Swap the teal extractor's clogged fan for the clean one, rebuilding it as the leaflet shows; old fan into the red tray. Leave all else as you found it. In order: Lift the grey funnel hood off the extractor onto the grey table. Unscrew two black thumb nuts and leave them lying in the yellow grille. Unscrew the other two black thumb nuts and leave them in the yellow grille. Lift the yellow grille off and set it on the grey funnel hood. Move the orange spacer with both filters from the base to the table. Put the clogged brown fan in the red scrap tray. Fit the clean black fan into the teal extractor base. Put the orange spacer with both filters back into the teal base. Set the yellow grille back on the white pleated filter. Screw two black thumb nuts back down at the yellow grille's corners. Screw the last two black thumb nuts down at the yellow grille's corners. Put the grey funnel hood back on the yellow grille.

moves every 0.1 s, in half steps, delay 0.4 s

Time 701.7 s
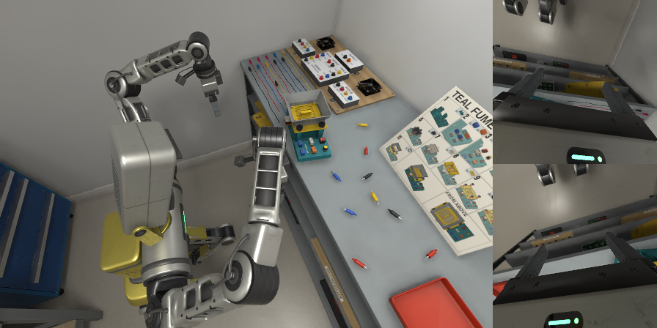C556 R503659335500600500474500597110e489617266 L455643413500600500474500597110e387610407

hold
R500496500 L500496500
R500488500e500488500 L500488500e500488500
R500476500e500474500 L500476500e500474500
R500464500e500464500 L500464500e500464500
R500454500e499460502 L500454500e501460498
R500452500e498458501 L500452500e502458499
R500454500e498458501 L500454500e501458498
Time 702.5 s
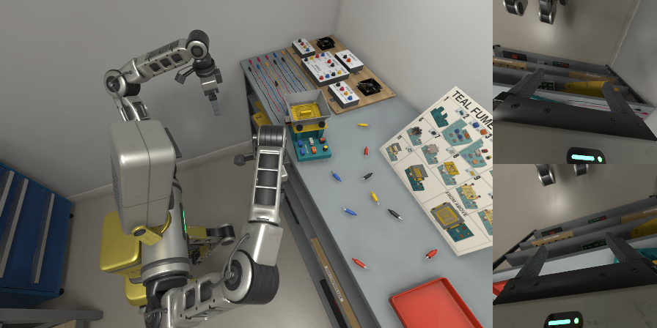C556 R503656335500600500474500597110e489614266 L455640413500600500474500597110e387607407

R500458500e500460500 L500458500e500458500
R500460500e500460500 L500460500e500460500
R500464500e501462498 L500464500e499462502
R500462500e500460500 L500464500e500462500
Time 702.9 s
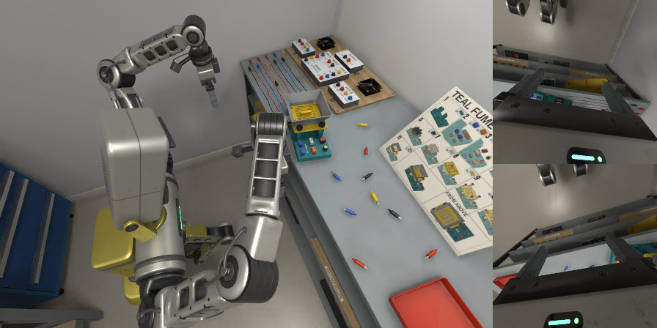C556 R503646335500600500474500597110e488605266 L455630413500600500474500597110e387598407

R500460500e500460500 L500460500e500460500
R500460500e500460500 L500460500e500460500
R500462500e500460500 L500462500e500460500
R500464500e502462501 L500464500e500460500
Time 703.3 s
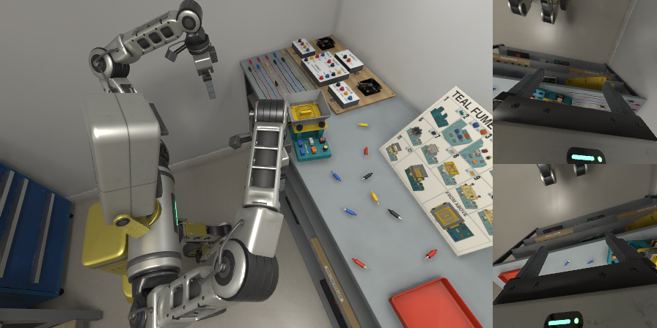C556 R503637335500600500474500597110e488596266 L455621413500600500474500597110e387589407

R500460500e500460500 L500458500e500460500
R500460500e500460500 L500460500e500460500
R500460500e500460500 L500462500e500460500
R500466500e502462499 L500464500e499462502
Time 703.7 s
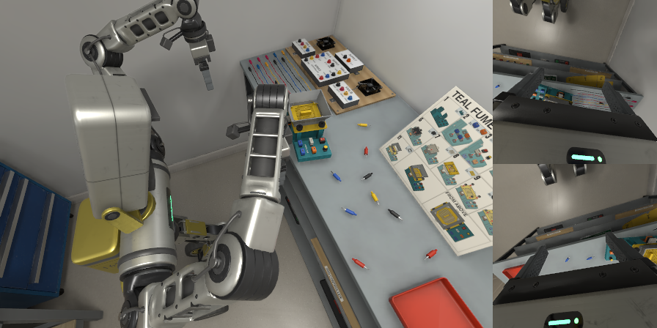C556 R503628335500600500474500597110e489587266 L455612413500600500474500597110e387580407

R500474500e505464497 L500472500e497464505
R500486500e502478499 L500486500e497478503
hold
L500500500
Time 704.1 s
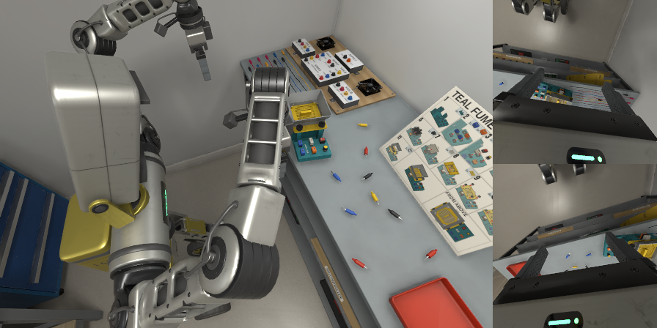C556 R503619335500600500474500597110e489579266 L455603413500600500474500597110e387572407

hold
hold
R500498500
hold
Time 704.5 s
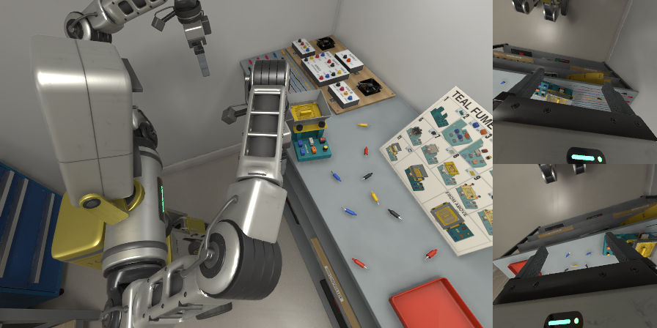C556 R503618335500600500474500597110e489576266 L455602413500600500474500597110e387569407

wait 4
R499500504502500501500
R495502509505502503500
R490504516511504507500
R486504521516506510500
R482504528520508511500
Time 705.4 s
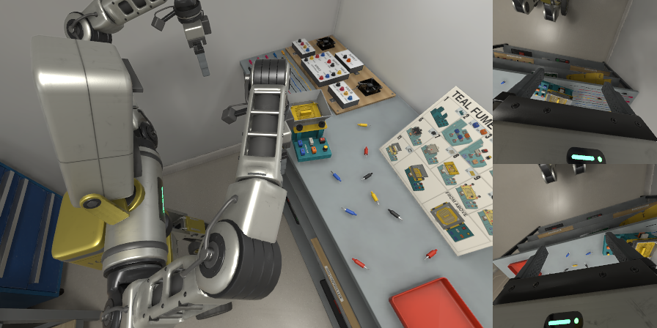C556 R503618336500600501474499597110e489576266 L455602413500600500474500597110e387569407

R479502534523510514500e507506489
R475498541526512519500e507506488
R470492544529514524500e512512487
R467488547532516527500e515518481
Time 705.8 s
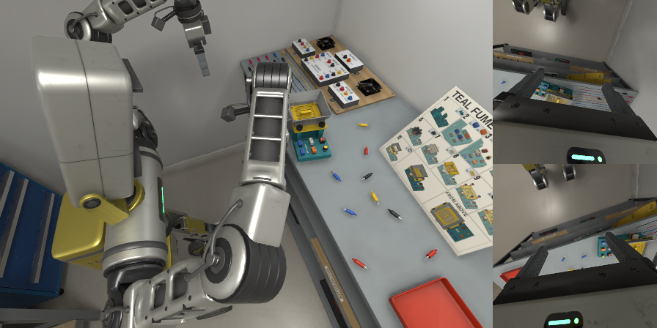C556 R500619340493599512479487597110e491578264 L455602413500600500474500597110e387569407

R466480549535520532500e518520480
R466468551535524538500e518522478
R468458551538526543500e516522477
R471448548537528547500
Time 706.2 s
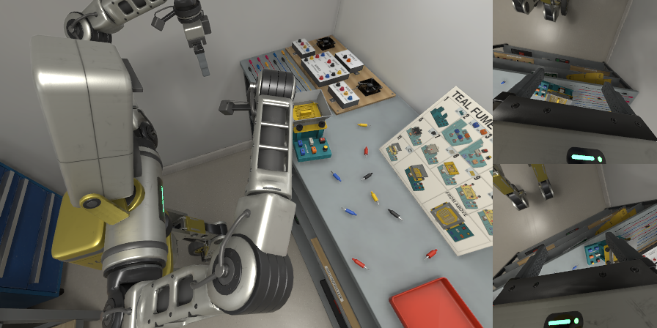C556 R493617350479592534494464593110e493580261 L455602413500600500474500597110e387569407

R478436544537532553500
R488426538536534559500
R498418531537534564500e517528469
R513414522536536568500
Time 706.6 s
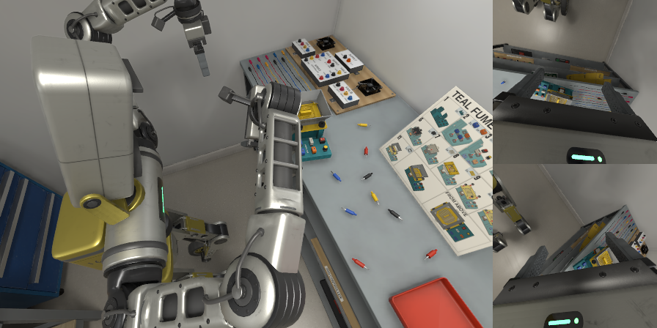C556 R486608361463568563526443578110e497585256 L455602413500600500474500597110e387569407

R530412512534536573500
R546412500533536579500
R561418489530536582500
R577428477529536584500
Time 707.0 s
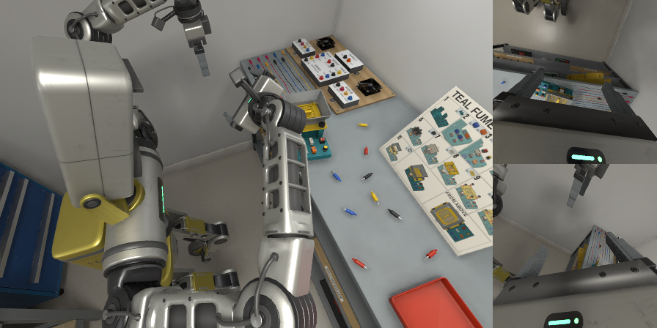C556 R486591368460528587571449549110e501591250 L455602413500600500474500597110e387569407

R589440468528536590500
R600454458527534598500
R606466452527530607500
R607480448527528617500
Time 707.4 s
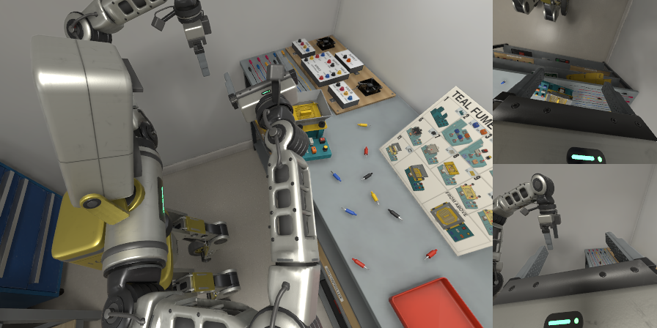C556 R499573366483487598598497517110e503599243 L455602413500600500474500597110e387569407

R601494446529524624500e495500480
R592512444533522625500e494494484
R580532443534524621500e492490483
R566548439533528616500e492488483
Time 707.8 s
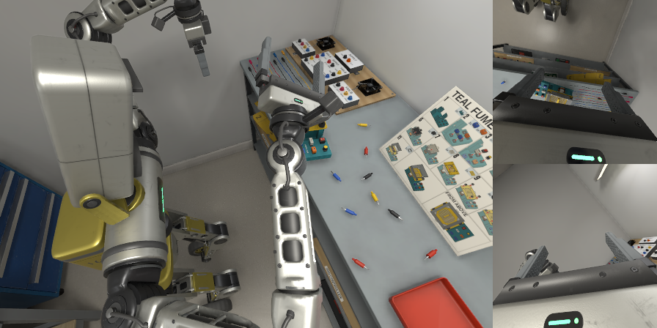C556 R522565355526470592572570503110e503603236 L455602413500600500474500597110e387569407

R551562435532532612500e492490483
R533572430531534608500e491490481
R517580428529538601500e489492478
R499582427523540593500e489492478
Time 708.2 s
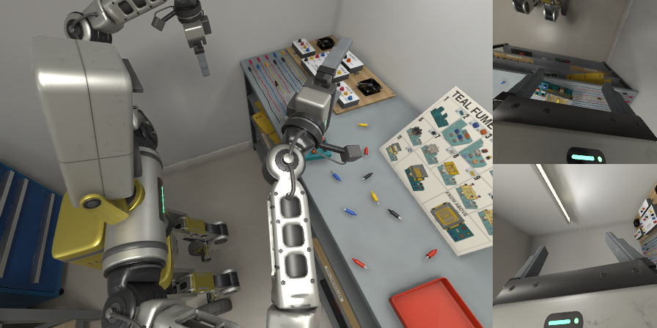C556 R539572342562490578490597521110e502602232 L455602413500600500474500597110e387569407

R482582427518542586500e491492481
R472576428514544578500e490492483
R463572428510544571500e492494485
R455564430506542564500e492496485
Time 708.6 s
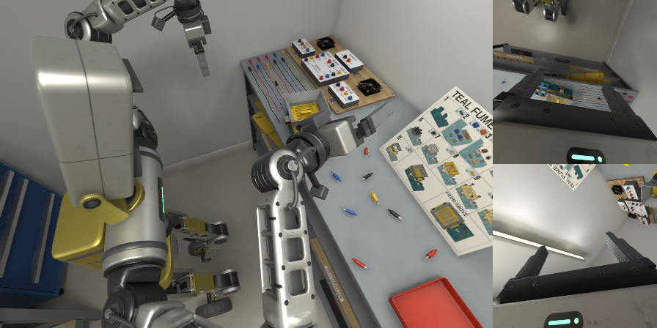C556 R543589327575529560436558551110e499600227 L455602413500600500474500597110e387569407

R450554433501540556500e491494487
R449544437497538549500
R451536441495536542500
R454528446495532536500
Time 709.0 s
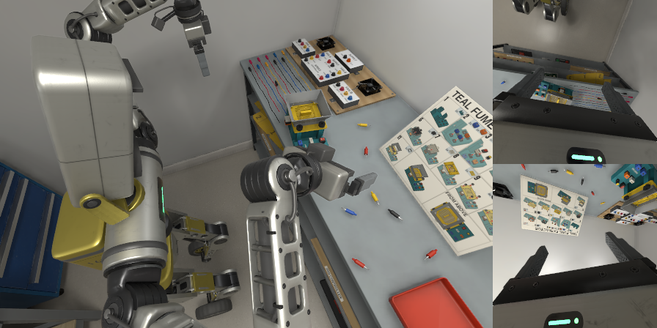C556 R535604311565564540437516576110e497599223 L455602413500600500474500597110e387569407

R457522451492528531500
R463516459491522525500
R469512467493518519500
R476508473494516515500
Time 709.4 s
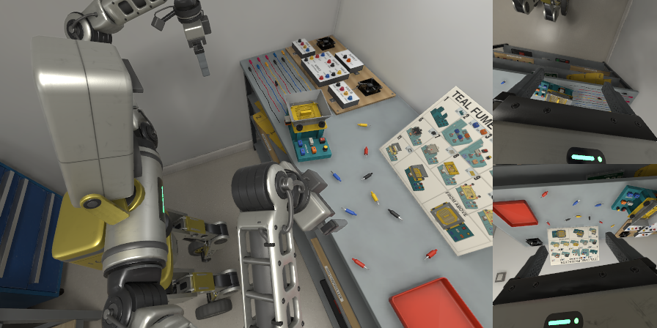C556 R524613298549584523457500591110e495598220 L455602413500600500474500597110e387569407

R483506479495512511500
R489504487
R495502495499502502500
hold
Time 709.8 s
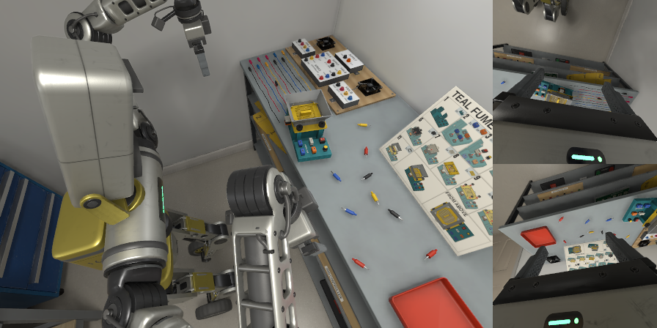C556 R516615290538592512472500596110e494598219 L455602413500600500474500597110e387569407

hold
hold
hold
hold
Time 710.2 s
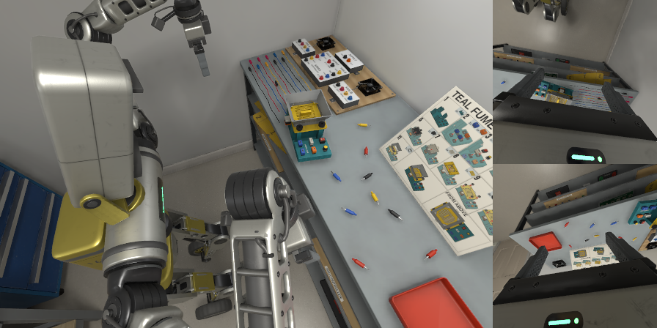C556 R515616288536593510475500597110e494598218 L455602413500600500474500597110e387569407

L498500501498500499500
L493500502497500497500
L488502505497498495500
L484502506495498495500
L482502506491498494500e475516508
L480504507489498493500e471520507
L478506506490498491500e470526513
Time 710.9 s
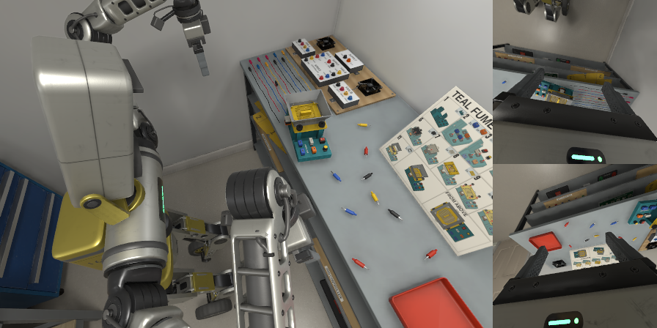C556 R515616288536593510475500597110e494598218 L454602413502600499474502597110e385571408

L476508506489500489500e467534516
L476510506487500488500e467540516
L476512504485502488500e468546518
L479514501483504487500e470548519
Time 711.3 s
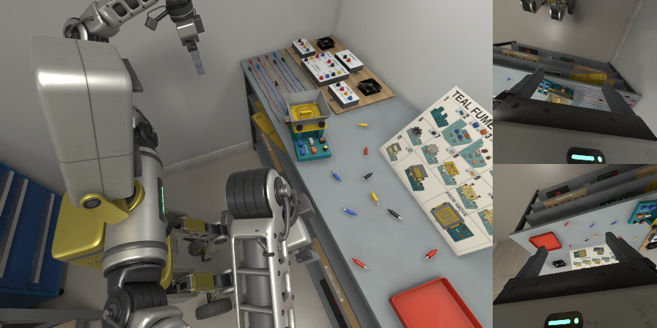C556 R515616288536593510475500597110e494597218 L450603414507599492473509596110e379575411

L483516495483506487500e473554522
L486518492483508485500
L490518489481510485500
L496518484481514485500e493562525
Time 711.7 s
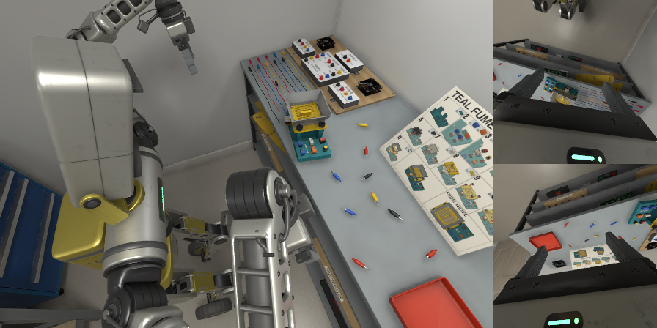C556 R515616288536593510475500597110e494597218 L445605415517597481475523594110e372585415

L500516477483518485500e503564528
L505514472485520486500e511562528
L508512469485522486500e517558527
L511508466487526486500e526556528
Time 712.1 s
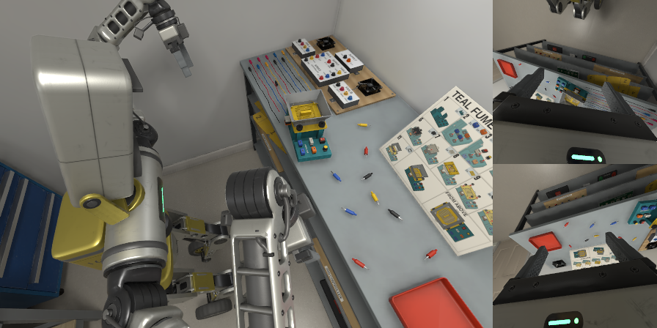C556 R515616288536593510475500597110e494598218 L442609413526591466485538591110e368599420

L513504460492528485500e536546526
L516502457495528486500e543542526
L518500455497528489500e551534526
L525502455500524494500e559524526
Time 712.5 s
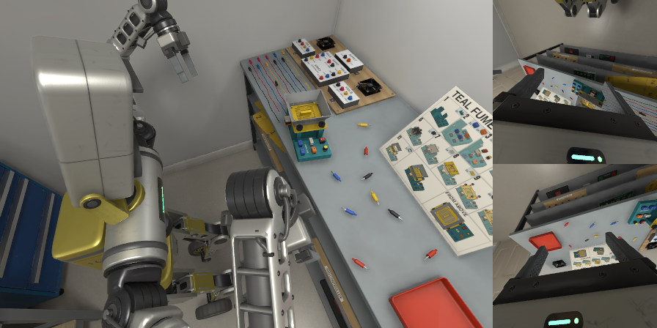C556 R515616288536593510475500597110e494597218 L443612407529583452505549587110e372612426

L534504457504518499500
L549506457509510505500e584504518
Re499498498 L565510459514498510500e593490515
Re503504503 L572512461519486513500e592476506
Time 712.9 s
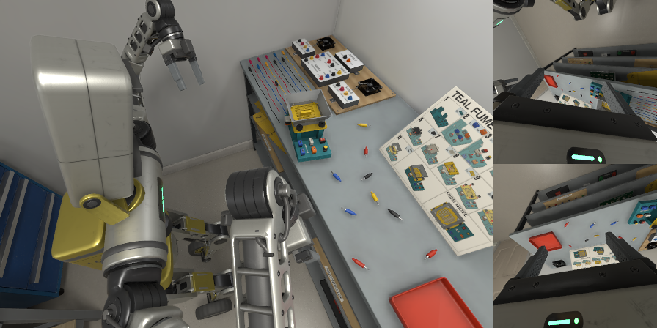C556 R515616288536593510475500597110e494597218 L447612397525578443528551582110e383620431

L574512462522478512500e591470500
L574512464522474510500e583464493
L571510467525470507500e574458487
L564508470526470503500e567454481
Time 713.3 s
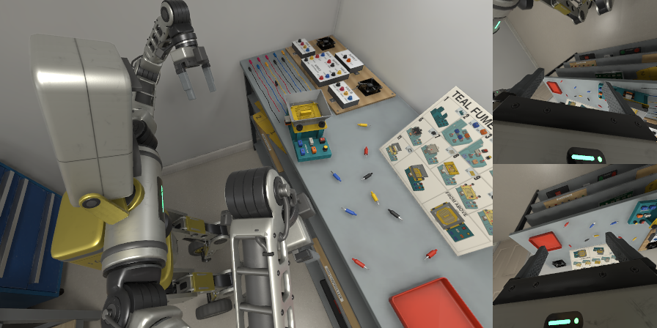C556 R515616288536593510475500597110e494598218 L459614388519584449528545585110e403617435

L558504470525472498500e560458479
L553502473524474494500e552460477
L546500475522476494500e542456474
L541498478519478493500e536460474
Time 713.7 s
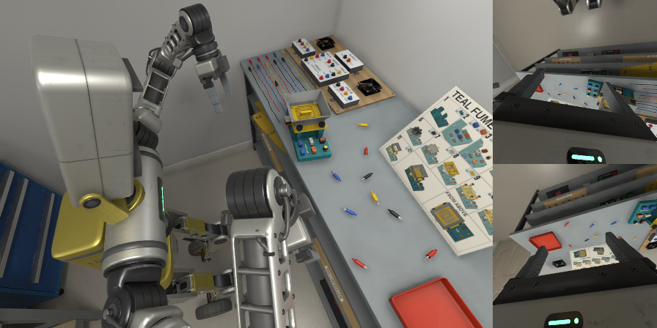C556 R515616288536593510475500597110e494598219 L475616380521593470507529595110e421608432

L534496482517480490500e529466477
L529498485515484490500e522472479
L524496488513488491500e518476480
L517496490510490492500e515480483
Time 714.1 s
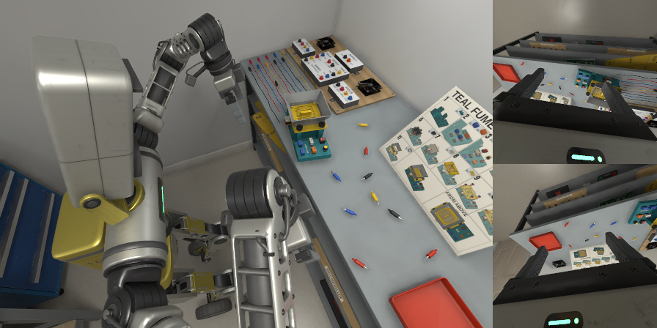C556 R515616288536593510475500597110e494598219 L486617374528596492488512599110e431599426

L512498493507492496500e509486490
L507498496503496497500
hold
hold
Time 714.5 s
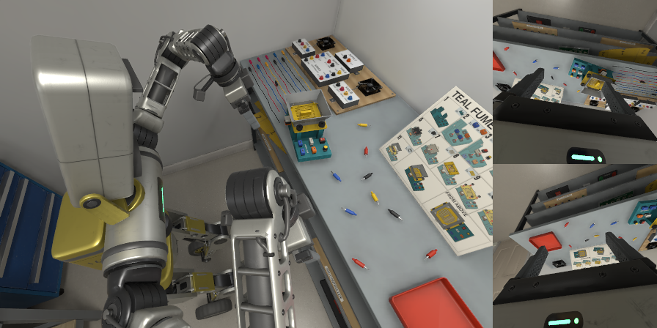C556 R515616288536593510475500597110e494598219 L492616371535594506477502597110e435593421

hold
hold
hold
hold
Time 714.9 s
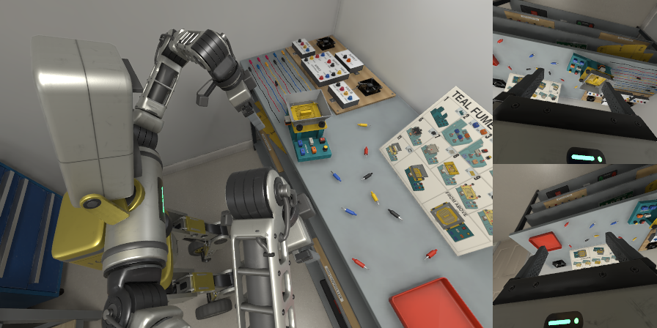C556 R515616288536593510475500597110e494598219 L493616370536593509474500597110e436592420

B500500503
B502500511
B504500522
R501500502 B505500534
L499500502 B506500545
L498500501 B508501554
R499500502 B510501562
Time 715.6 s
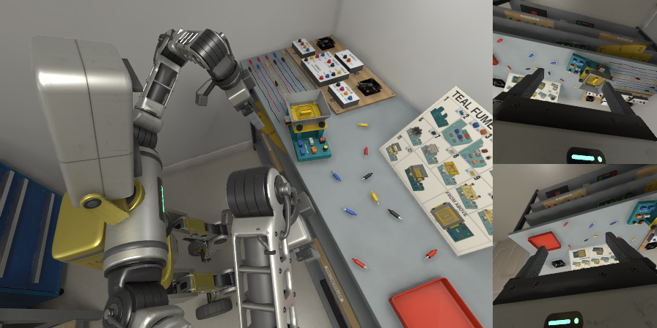C556 R516616290536593511472500596110e498598222 L492616372536593510472500596110e433592421

B510501568
R499500502 L499500502 B511500573
B511500575
R500500500500498500500 B511501576
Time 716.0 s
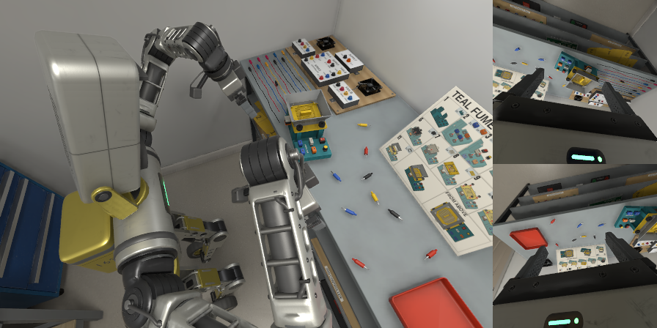C556 R519616308534593516459500591110e513598239 L484616385534593515459500591110e416592425

B511501575
R499500502500500500500 B511501572
R500500500 B510501567
B509501560
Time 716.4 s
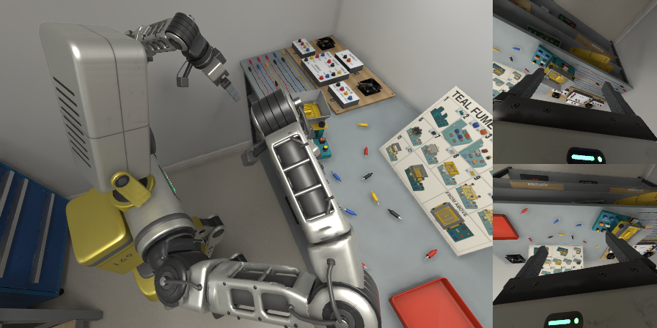C556 R520616335530593523439500579110e530598267 L468616402530593522439500579110e393592426

B508500551
L501500498 B506500542
B504500532
R501500498 B503500520
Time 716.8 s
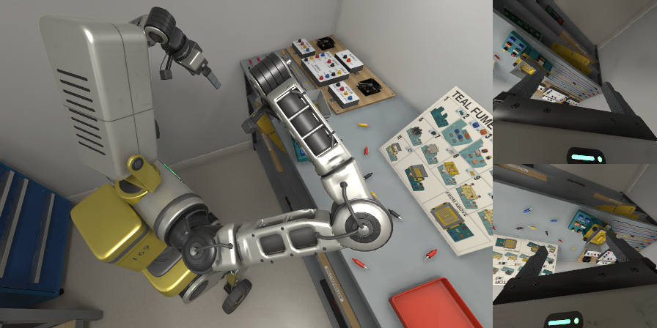C556 R515616360524593529423500564110e539598295 L450616415524593528424500564110e372592422

hold
R503500497 L504500499 B505500494
B513500480
B524499465
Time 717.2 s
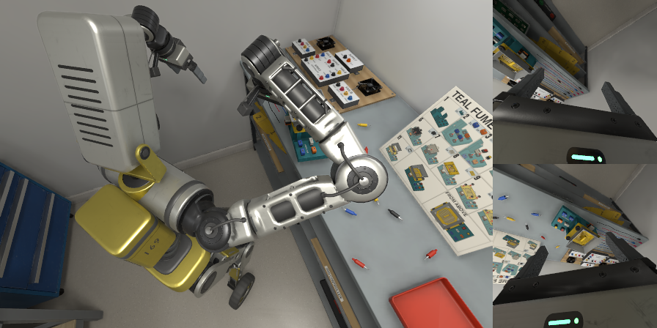C556 R510616373520593531416500554110e541598309 L439616420521593531416500555110e362592418

B533498451
R504502501500502500500 B539498441
L504500499 B544498434
B546497430
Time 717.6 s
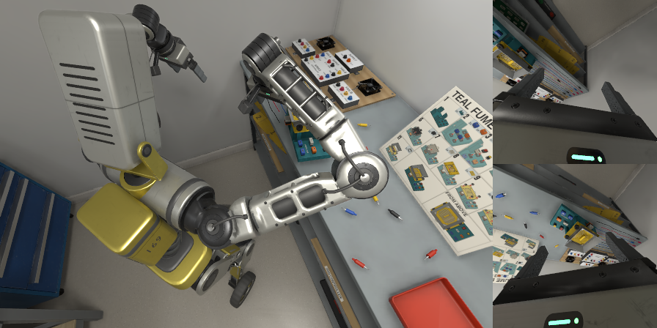C556 R514616373522593531418500557110e544598306 L444616422522593531418500558110e371592426

B546497430
B543497434
B539498441
B532498451
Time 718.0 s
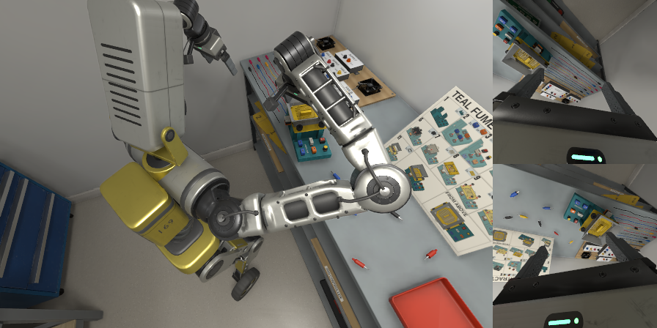C556 R535616368527593526431500572110e552598296 L476616429527593526431500572110e407592448

B524499464
L496498499 B514500479
hold
R496498501 L495500503
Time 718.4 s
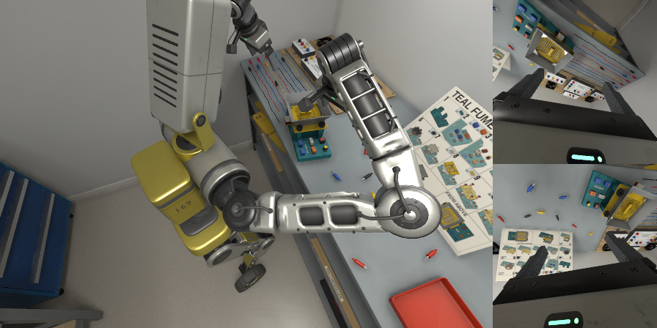C556 R555616359532593520446500584110e558598286 L510616431531593520446500584110e443592462

R498498501 L496500501
L500500500
hold
hold
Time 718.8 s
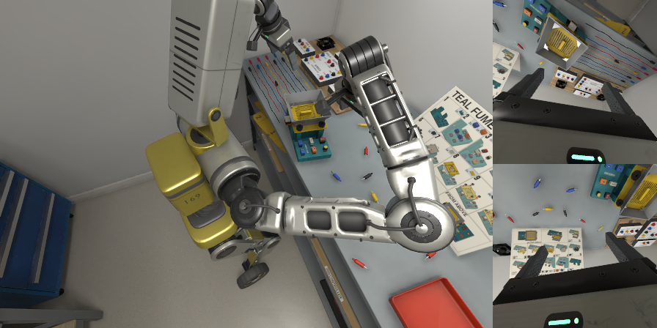C556 R561616356533593519451500587110e558598284 L519616430532593518450500587110e450592464

hold
hold
hold
R494512521500492500460e500494508 L511520507493506502460
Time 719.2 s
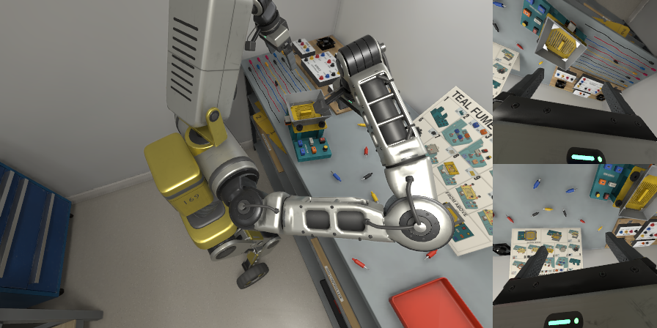C556 R560616357533593519451500587110e558598284 L518616430533593518450500587110e450592464

R488526544500482500460e501492519 L523542516486514507460
R484540568498474499460e507498537 L532562527479520509460
R480548582498466501460 L536570528477522510466
R477552587499464502460 L538572529474524512500
R477554587500464500468 L538572529474524512500
R477552587500464500500 L537572531475524510500
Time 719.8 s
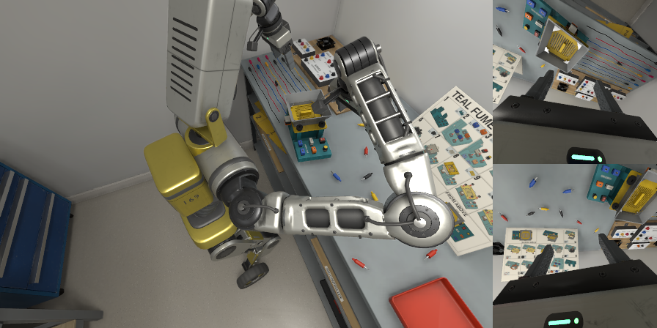C556 R559620363531593521443500582061e559597289 L521622433530595509456505590056e450598466

R477552587499464502500 L537572531475524510500
R477552587499464502500 L538572529474524512500
R477552587500464500500 L536570528477524510500
R477552587500464500500 L531560525479520509500
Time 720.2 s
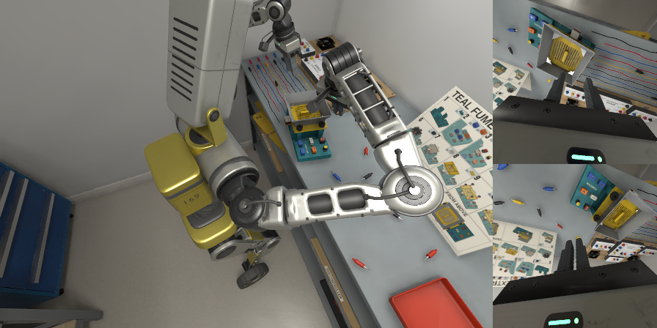C556 R554631382524593527423501564000e562602304 L530638439521597485472520594036e454609469

R475552586500464500500 L523546521484516506500e541518486
R475552584500464500500 L511524511493510504500
R476550581500466500500 L503506503
R482542568500472500500
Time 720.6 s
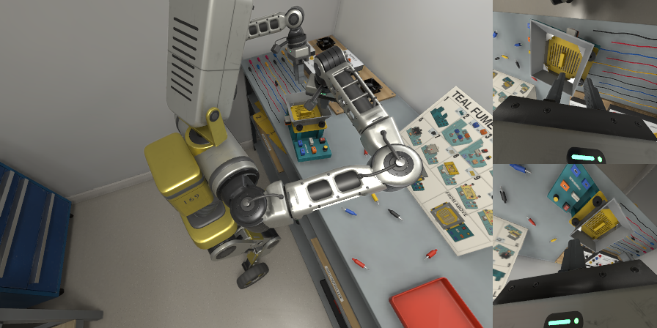C556 R549643402515594532408501540000e561609319 L538654445509593464487537592036e464618467

R487530550500478500500 L500500500501498498500
R493516527502488501500
hold
hold
